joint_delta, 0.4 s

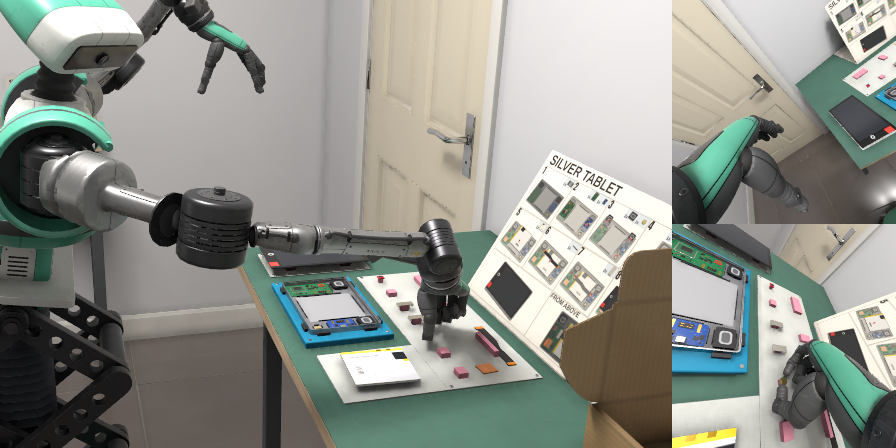R joints 95 53 -94 56 126 -63 -67, 624 -348 858, 0 -1 -100, 50 86 -1, 6, tips 17 32 107, 18 62 108, 7 43 74, -10 40 66, -21 39 60. L joints 116 65 -58 126 -90 105 -122, 400 208 1167, 0 0 -100, -100 0 0, 96, tips 15 12 123, 21 -106 124, 4 -106 125, -13 -107 122, -28 -104 102. Torso joints 207. Base. Camera 83 -1512 1494, 29 90 -33, 96 -29 3

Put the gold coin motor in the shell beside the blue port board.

R500499500498500499499494t500505500i501493500m500500500r500500500l500500500 B500500500
